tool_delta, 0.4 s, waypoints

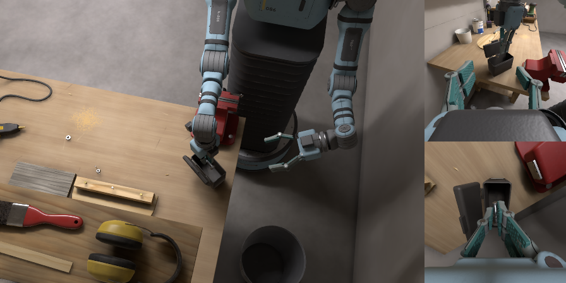R -9 1201 431, 1 100 -6, 76 3 65, 8. L 200 1129 420, -93 34 -12, -12 0 99, 84. Camera 1329, 1 93 38, 100 -1 0

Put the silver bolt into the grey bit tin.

R503502546500500502501 L500500500
